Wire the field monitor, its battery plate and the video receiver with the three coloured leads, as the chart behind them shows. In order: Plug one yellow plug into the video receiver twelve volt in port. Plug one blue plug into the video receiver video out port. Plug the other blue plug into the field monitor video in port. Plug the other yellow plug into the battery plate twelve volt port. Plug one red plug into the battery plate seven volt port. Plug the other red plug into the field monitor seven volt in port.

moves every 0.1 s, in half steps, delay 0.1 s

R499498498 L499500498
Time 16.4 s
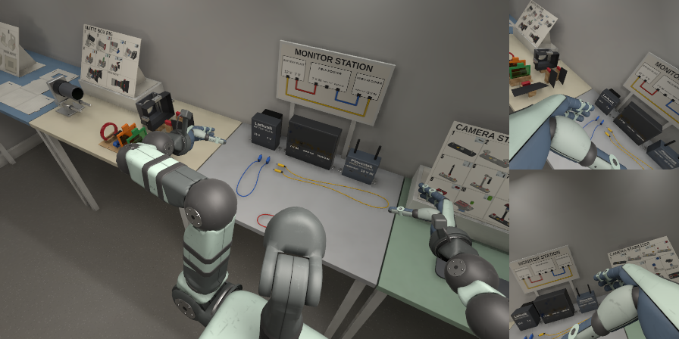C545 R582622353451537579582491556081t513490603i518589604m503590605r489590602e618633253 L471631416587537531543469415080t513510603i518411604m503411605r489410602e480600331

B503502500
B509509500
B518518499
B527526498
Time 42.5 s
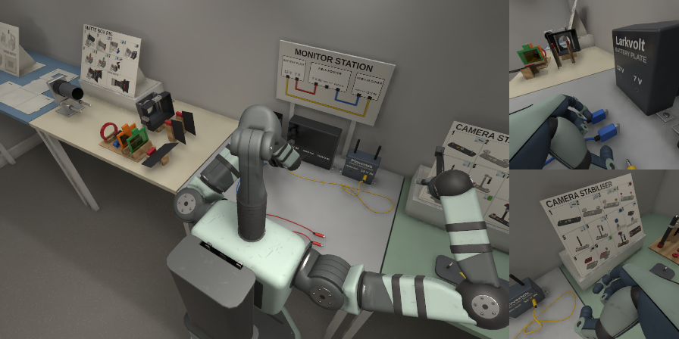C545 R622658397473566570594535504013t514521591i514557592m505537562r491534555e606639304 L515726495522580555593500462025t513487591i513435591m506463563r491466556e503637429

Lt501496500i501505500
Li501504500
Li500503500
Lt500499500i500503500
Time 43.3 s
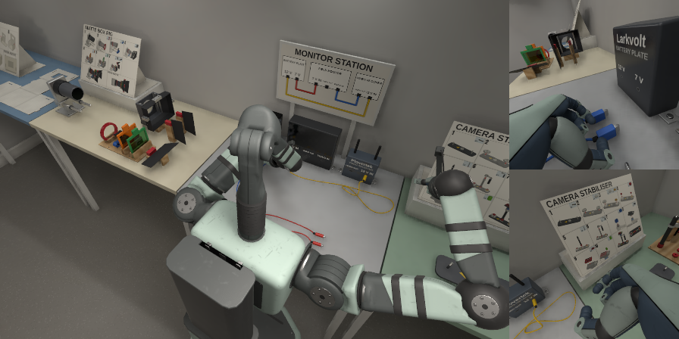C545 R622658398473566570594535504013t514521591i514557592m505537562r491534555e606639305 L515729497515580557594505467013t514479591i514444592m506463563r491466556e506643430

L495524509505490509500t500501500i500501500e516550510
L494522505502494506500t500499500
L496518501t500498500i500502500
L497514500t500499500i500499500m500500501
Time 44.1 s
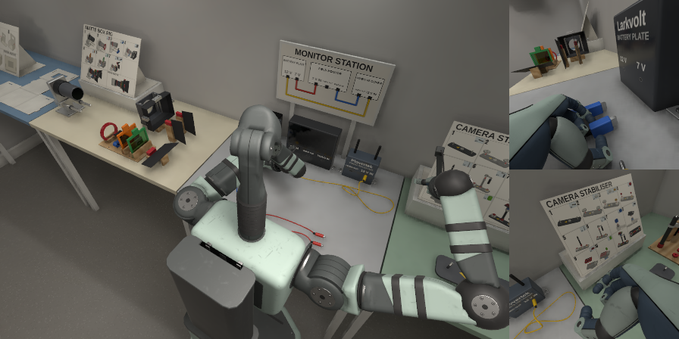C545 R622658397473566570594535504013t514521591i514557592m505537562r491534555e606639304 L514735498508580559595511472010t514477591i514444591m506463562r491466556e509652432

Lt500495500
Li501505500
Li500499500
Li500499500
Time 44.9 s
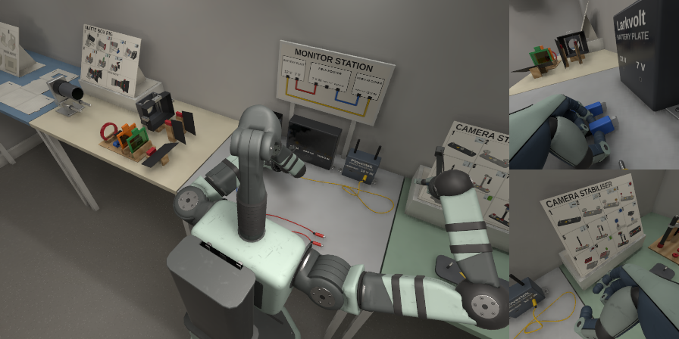C545 R622658398473566570594535504013t514521591i514557592m505537562r491534555e606639305 L514735498508580559595511472002t515470591i515447592m506463563r491466556e508652432

Lt500500499i500503499
Lt501498498i501505498m500500498r500500498
Lt501496497i501507497m500500497
L497502500r500500497
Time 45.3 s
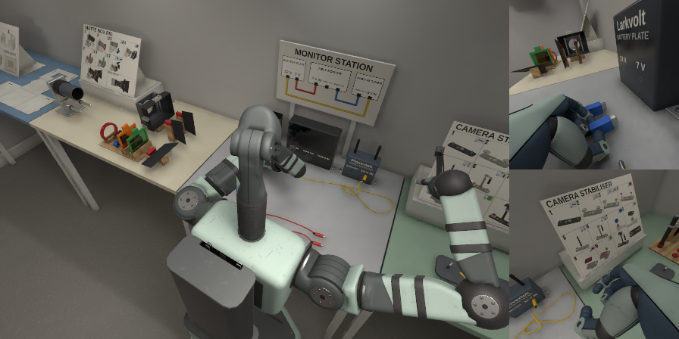C545 R622658398473566570594535504013t514521591i514557592m505537562r491534555e606639305 L514736499508580559595511472001t515470590i515449591m506463561r491466554e508652432

L499506498t500494497m500500497
L499510498t500496498i501503499r500500498
L499512498i501504498m500500497r500500498
L499504498t500495498i501505498r500500498
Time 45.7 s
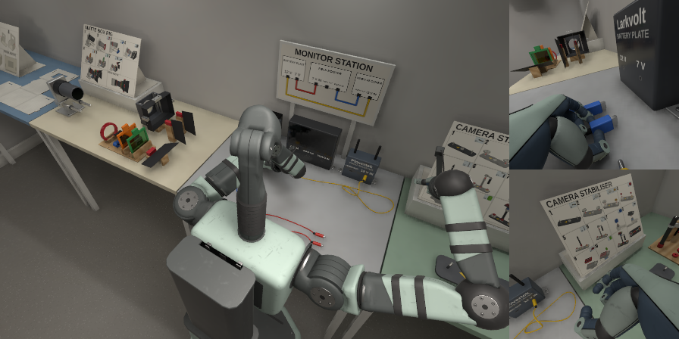C545 R622658397473566570594535504013t514521591i514557592m505537562r491534555e606639305 L514736499508580560595511472001t515470590i515449591m506463557r491466551e509653432

L499494498i501506498m500500498r500500498
L496484498t500494497m500500498r500500498
L496476498t500496498i500504499m500500498r500499498
L497470500t500497499i500502499m500499498
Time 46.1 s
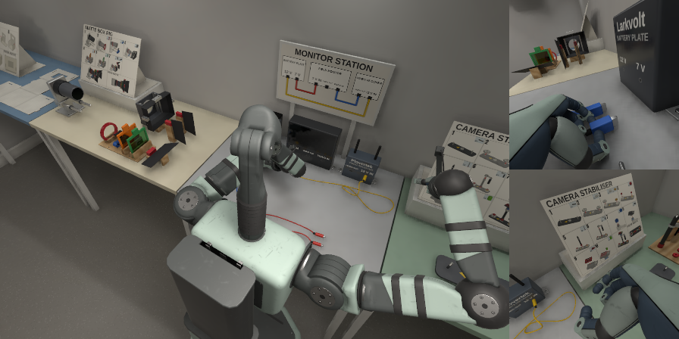C545 R622658398473566570594535504013t514521591i514557592m505537562r491534555e606639305 L514733499509580559595511472001t515470590i516450591m506463555r491466549e508650432

L497468500m500499500r500499499
L497478500m500500501r500499500
Lm500501502r500500501
hold
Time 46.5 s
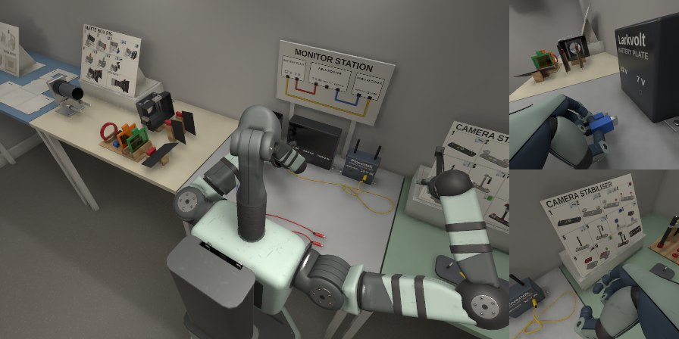C545 R622658398473566570594535504013t514521591i514557592m505537562r491534555e606639304 L514729499509580559595510472001t514470591i515449591m506463556r491465549e507647431

hold
L517492489500500497500
L538484477498500494500t500496498i500504499
L554478468493502485500m500500499
L560478463487502475500t501496498r500499499
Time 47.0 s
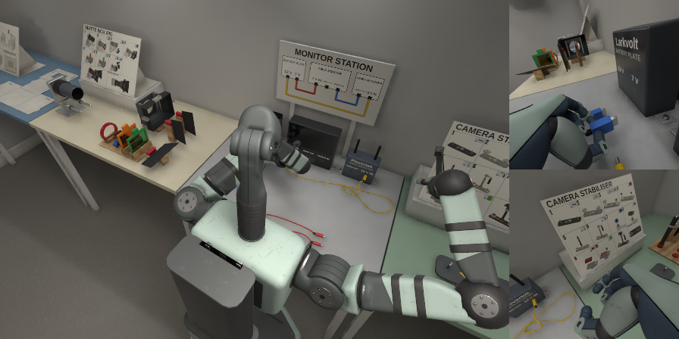C545 R623658398473566570594535504013t514521591i514557592m505537562r491534555e606639304 L522727494514581557596504471001t514470591i515450592m506463556r491465549e508644428

L556478467484502469500i501504498m500499498
L551482471485502466500
L550484472483502464500
L551484471482502466500
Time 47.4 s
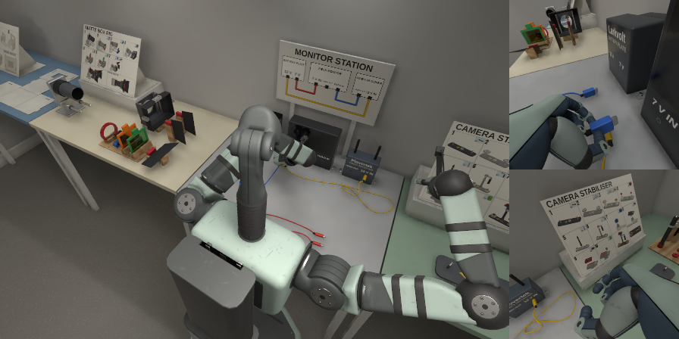C545 R622658398473566570594535504013t514521591i514557592m505537562r491534555e606639305 L535723487535581547593477471002t515470591i515450591m506462554r491464548e502636429

L551486471483502467500
L551486471483504467500
L551488471482504466500
L551490471483502464500
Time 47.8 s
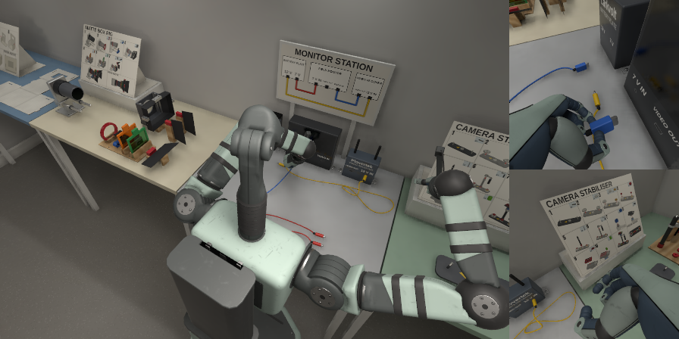C545 R622658397472566570594535504013t514521591i514557592m505537562r491534555e606639305 L548720480556575536583451474002t515470591i515450591m506462554r491464548e495633433

L551492471485502466500
L551494468483502467500
L553496469483504467500
L553498469483504467500
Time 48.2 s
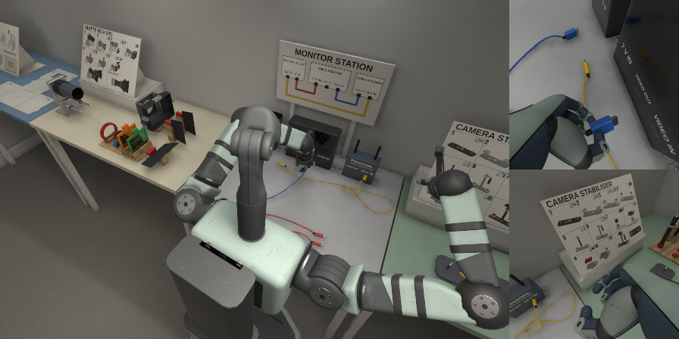C545 R622658398473566570594535504013t514521591i514557592m505537562r491534555e606639304 L561718473574562526567429481002t515470591i515450591m506462554r491464548e490634438

L553500469482502466500
L553502469483502464500
L554504468483502464500t500495497r500500499
L553506467483504467500t500495498
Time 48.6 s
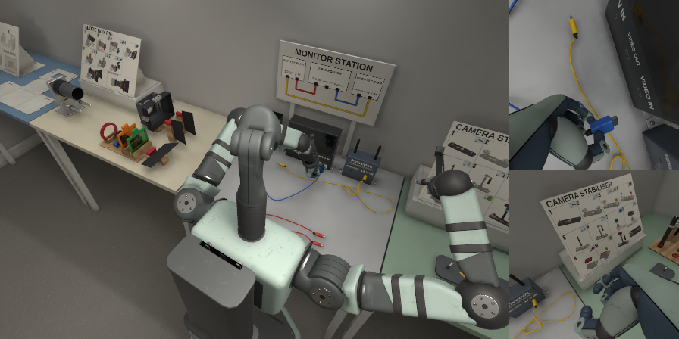C545 R622658398473566570594535504013t514521591i514557592m505537562r491534555e606639304 L574718466588544518546412490002t515470591i515450591m506462554r491464548e487639443

L553506469483504467500
L554508468483502464500
L557510468483502464500
L559512474483502467500t501494497i501505498m500500499
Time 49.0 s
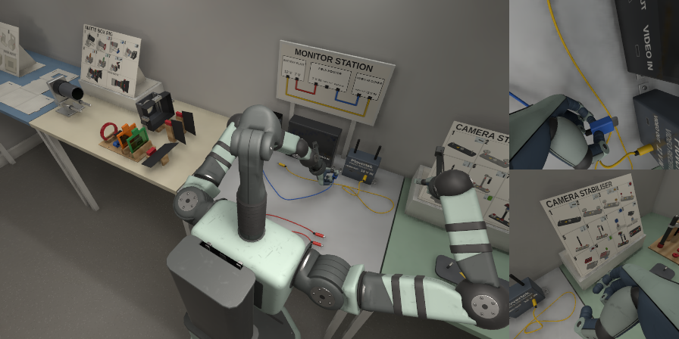C545 R622658398473566570594535504013t514521591i514557592m505537562r491534555e606639304 L587720459597522512522402502002t514470591i515450591m506462554r491464547e487649448

L559518496488502473500t501493496i501506497
L553522521493502482500t501492496i501507497
L537514532t501491495i501508496
L520504530t501492496
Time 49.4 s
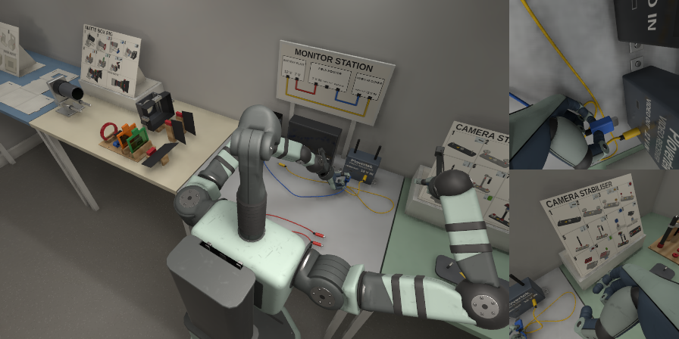C545 R623658398473566570594535504013t514521591i514557592m505537562r491534555e606639304 L598723462599510510509401508001t514470591i515450591m506462553r491464547e493660448

L507498518499500498500t501493497i501506497
Lt501496498i501504498
hold
hold
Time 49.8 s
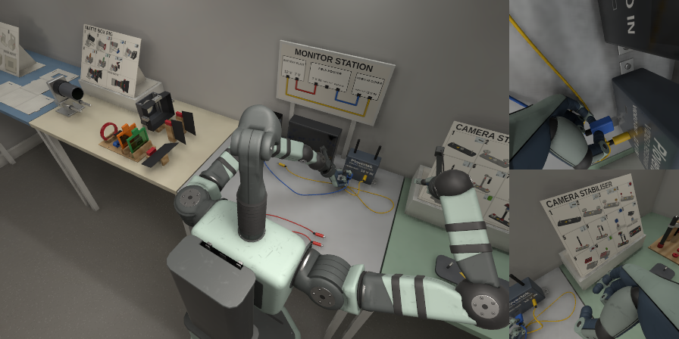C545 R622658398473566570594535504013t514521591i514557592m505537562r491534555e606639304 L600723464599509510508401509002t514470591i516450591m506462553r491464547e494662448

L497502505
L499506511497498500500
L499506514496498501500
L500506513496498501500
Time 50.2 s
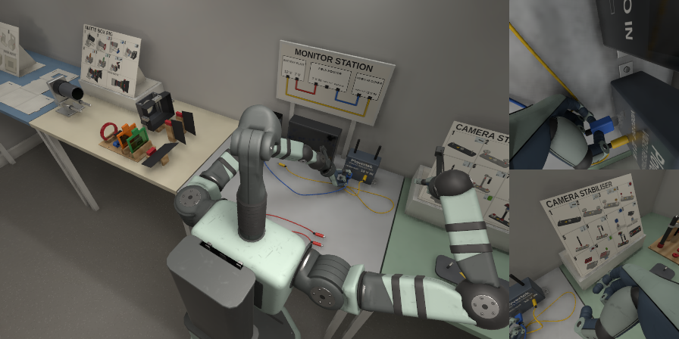C545 R622658398473566570594535504013t514521591i514557592m505537562r491534555e606639304 L600724466599510510509401511002t514470591i516450591m506462553r491464547e494663448

L500502510
L501498507
L501498507
L501498507
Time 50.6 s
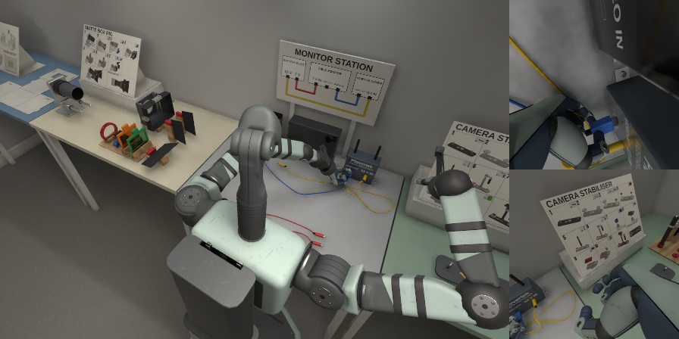C545 R622658398473566570594535504013t514521591i514557592m505537562r491534555e606639304 L601725469599510511509401512002t514470591i516450591m506462553r491464547e495664447

L501498507
L499498508
Lt501494497i500505498
Lt501493497i500506498
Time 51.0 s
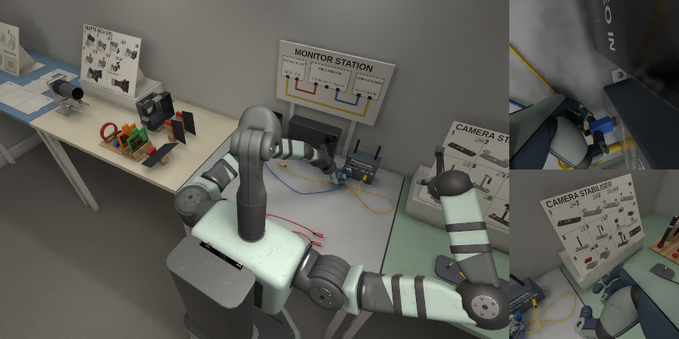C545 R622658397473566570594535504013t514521591i514557592m505537562r491534555e606639304 L601725470599510511509401512002t514470590i515450591m506462553r491464547e496665447

L498498504i501507497
Lt502491496i501508496
Lt503488494i502511494
Lt504481488i504517489m500500501
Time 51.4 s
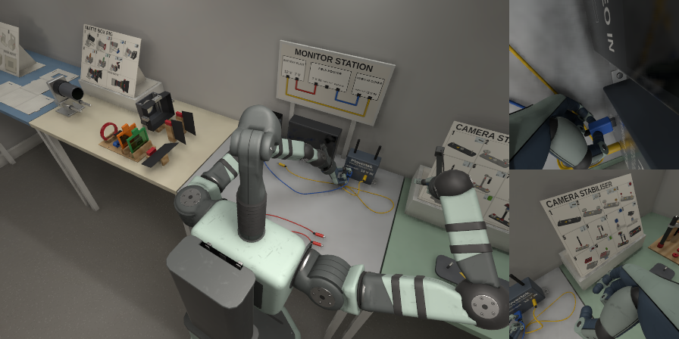C545 R622658397473566570594535504013t514521591i514557592m505537562r491534555e606639305 L601725470599510511509401512001t513470590i515449591m506462553r491464547e496665447

L498498504t505477484i505521485
L498498507
L498496507500498500500m500500499
L499496508500496500500i505522484
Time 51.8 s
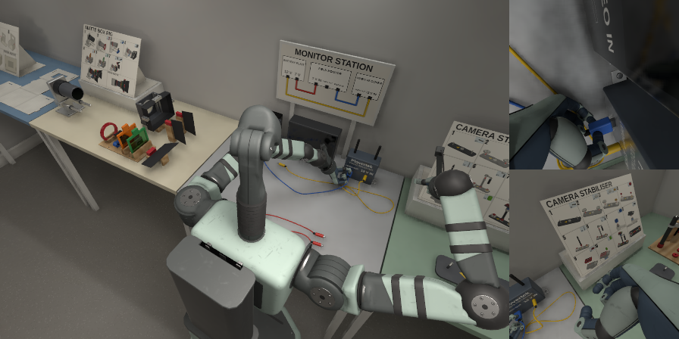C545 R622658397473566570594535504013t514521591i514557592m505537562r491534555e606639305 L601725470599511511509401512001t513470590i515449591m506462553r491464547e496665447

L500496513502494499500
L500494516502494499500
L500494518503492500500
L501494520503492500500
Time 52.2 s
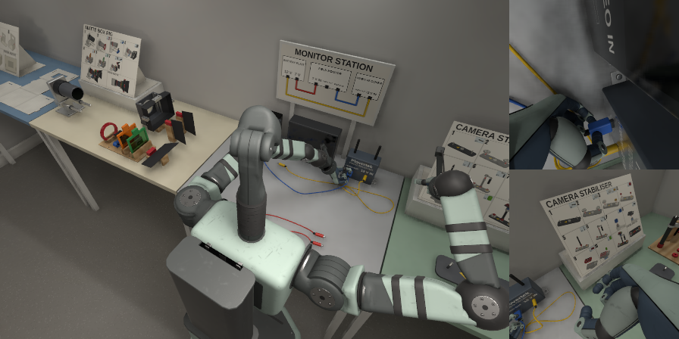C545 R622658397473566570594535504013t514521591i514557592m505537562r491534555e606639305 L601725471598511514509401512001t511469590i515449592m506462553r491464547e497665446

L502494522502494499500
L502494522
L502494522
L502494522
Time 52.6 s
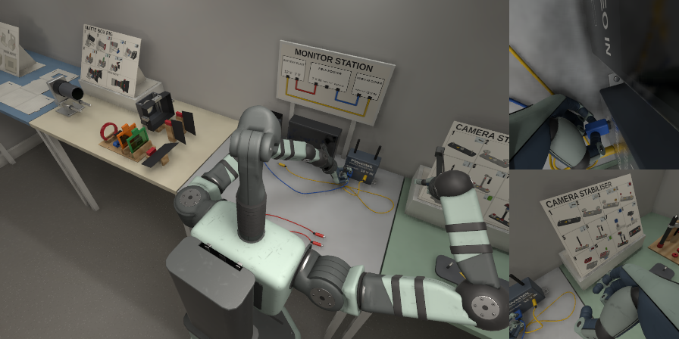C545 R622658397473566570594535504013t514521591i514557592m505537562r491534555e606639305 L602725472598511516509401512000t510468589i515449592m506462552r491464547e498666446

hold
L501492520
hold
hold
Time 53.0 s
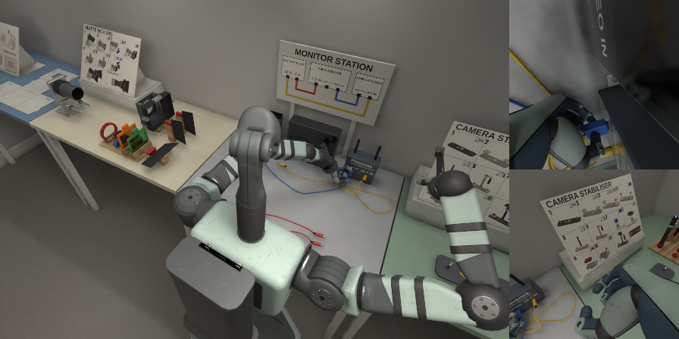C545 R622658397473566570594535504013t514521591i514557592m505537562r491534555e606639305 L602725473598511516509401513000t510468589i515449592m506462552r491464547e498666445

hold
L496492511
L494492508t507485490i504518488m500501502r500500501
L494492505t505498498i501506496m500502506r500501504
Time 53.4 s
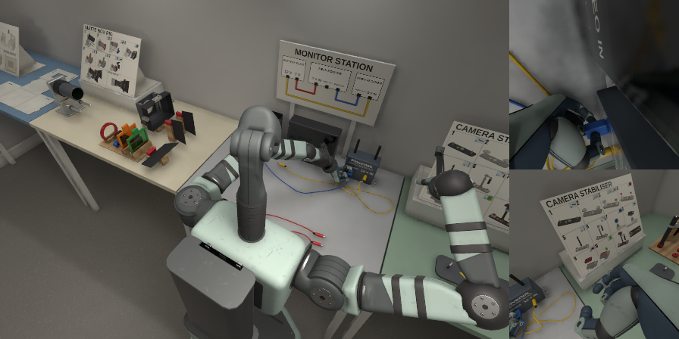C545 R623658398472566570594535504013t514521591i514557592m505537562r491534555e606639305 L602725473598511517509401512000t510468590i515449593m506463553r491464547e498666446

L490490500t504507502i500497499m499500507
L480488498t504510502i500495499r500502507
L468488496t502510501m500500505r500501507
L454486491500500500500t501504500i500498499
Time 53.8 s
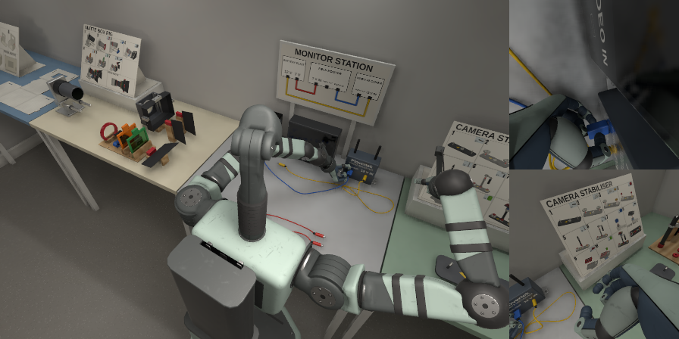C545 R622658398472566570594535504013t514521591i514557592m505537562r491534555e606639305 L599724473598510517508401512011t515477591i515444592m505463560r492467555e494663448

L443478490m500500502r500500501
L427466493503502503500i500501500
L412456500507504505500
L407448507513508510500
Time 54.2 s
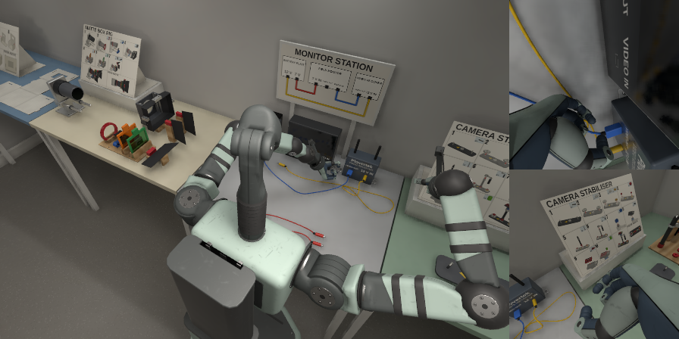C545 R622658398472566570594535504013t514521591i514557592m505537562r491534555e606639304 L583717472598512516510401509011t515478591i515444591m505463562r492467556e479654453

L406446513523512515500
L411446514527516517500
L412448513527516520500
L412448513527516520500
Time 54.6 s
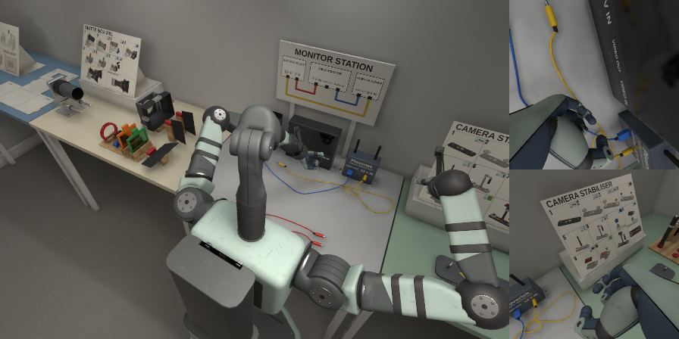C545 R622658398472566570594535504013t514521591i514557592m505537562r491534555e606639304 L564706474597521509522403489011t515477591i515444592m505463562r492467556e463639451

L412446513528516518500
L413446515529516520500
L412446513529516520500
L412446513528514518500
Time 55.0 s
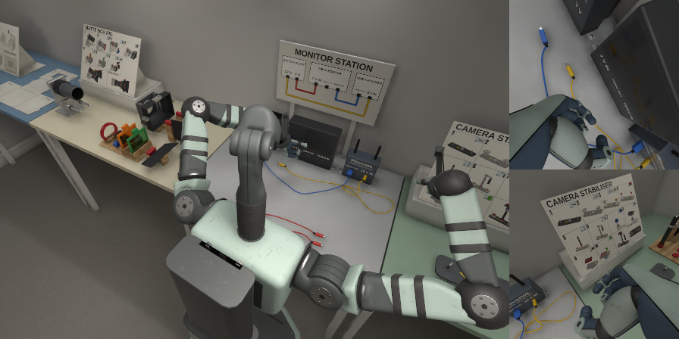C545 R622658398472566570594535504013t514521591i514557592m505537562r491534555e606639304 L545694477594533503532412465011t515477591i515444592m505463562r492467556e449628445

L412446513527514520500
L412446513527516520500
L414448512528516518500
L414448512528516518500
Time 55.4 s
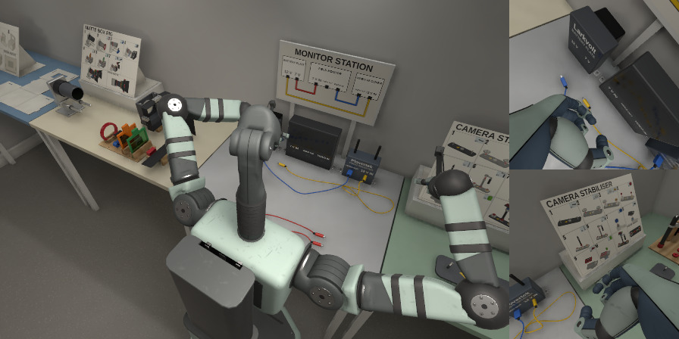C545 R622658398472566570594535504013t514521591i514557592m505537562r491534555e606639305 L525683480589546501538427443011t515477591i515444592m505463562r492467556e434622436

L414446512529516520500
L415446510529514520500e439510473
L415448510527514520500e434534490
L414446512527516520500e437542495
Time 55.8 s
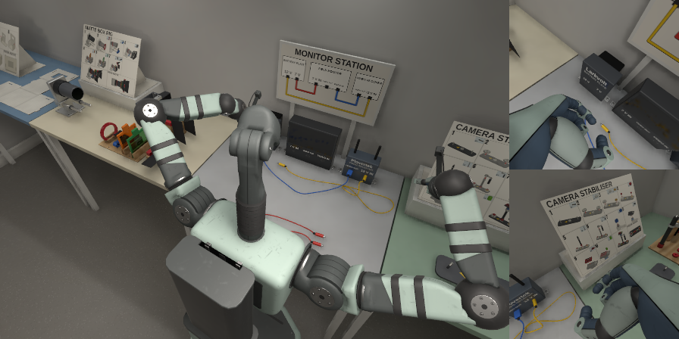C545 R622658397472566570594535504013t514521591i514557592m505537562r491534555e606639305 L506672483582558502539447425011t515477591i515444592m505463562r492467556e419625430

L414446512527516517500e442546496
L415448510521512513500e451546497
L421452508515508511500e463542499
L440462506509504508500e477530504
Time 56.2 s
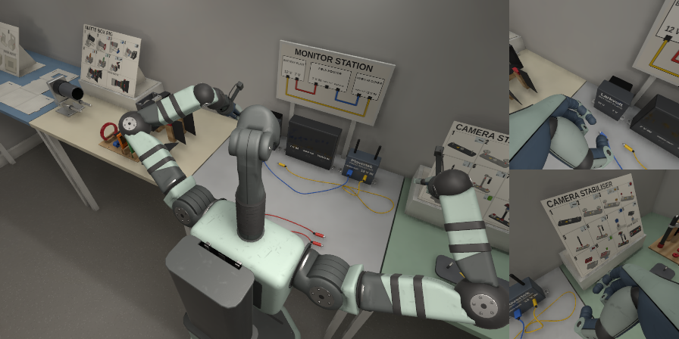C545 R622658398473566570594535504013t514521591i514557592m505537562r491534555e606639305 L488661486575566504536464414011t515477591i515444592m505463562r492467556e408635429

L460476505e487518503
L481488503e496508501
hold
L499498498
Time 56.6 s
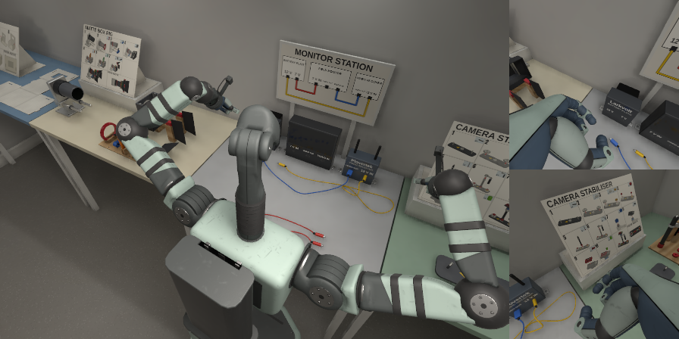C545 R622658398473566570594535504013t514521591i514557592m505537562r491534555e606639305 L482658487574567505536466413011t515477591i515444592m505463562r492467556e406637429

hold
B500501501
B500506507
B500516519
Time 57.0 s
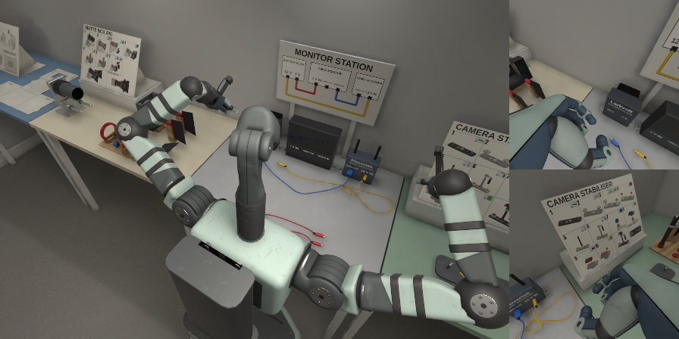C545 R621658399472566570594535505013t514521591i514557592m505537562r491534555e605639306 L481658487574567506537466413011t515477591i515444592m505463562r492467556e404637429

B500527532
B499537544
B498546555
B498553564
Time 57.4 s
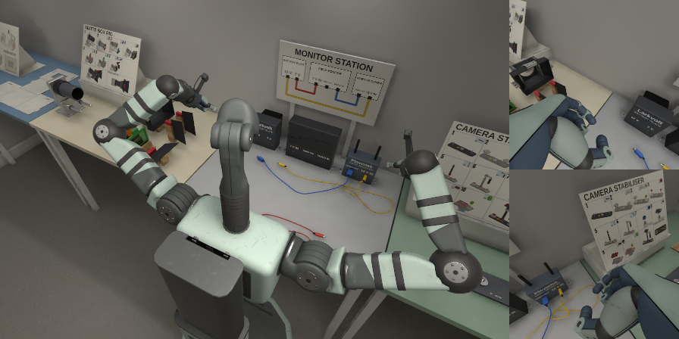C545 R599658424463566565592535517013t514521591i514557592m505537562r491534555e595639329 L449658492573567515548466419011t515477591i515444592m505463562r492467556e380638425

B498558570
B497560573
B496561573
B497560571
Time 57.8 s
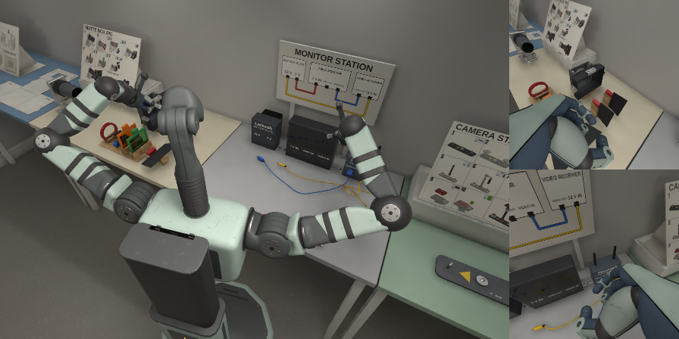C545 R555658458450566556586535537013t514521591i514557592m505537562r491534555e572639364 L393658492568567531564466432011t515477591i515444592m505463562r492467556e342637411

B497556567
B498550560
B498542551
B499533540
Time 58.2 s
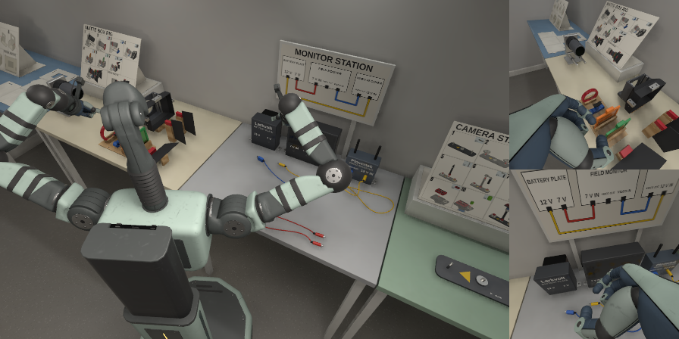C545 R512657478441566546578534552013t514521591i514557592m505537562r491534555e547639389 L346659481561566543576466445011t515477591i515444592m505463562r492467556e312637392

B500522527
B500511514
hold
hold
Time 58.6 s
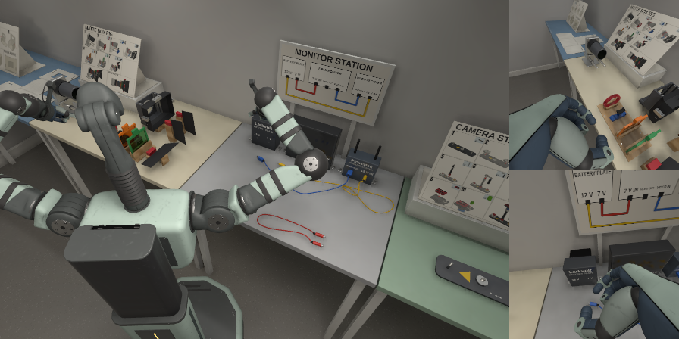C545 R500658482438566542575535556013t514521591i514557592m505537562r491534555e539639396 L334658476559567546579466449011t515477591i515444592m505463562r492467556e304637386

L503498497
hold
hold
hold
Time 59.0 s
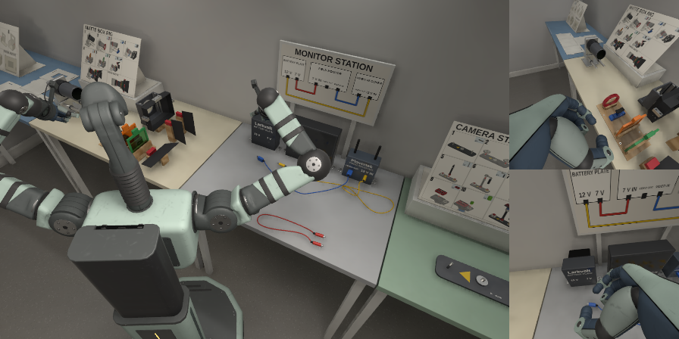C545 R500658482438566542575535556013t514521591i514557592m505537562r491534555e539639396 L335658477559567546579466449011t515477591i515444592m505463562r492467556e304637386

hold
hold
R504518502t500499500i500501500
R505540506500498497500
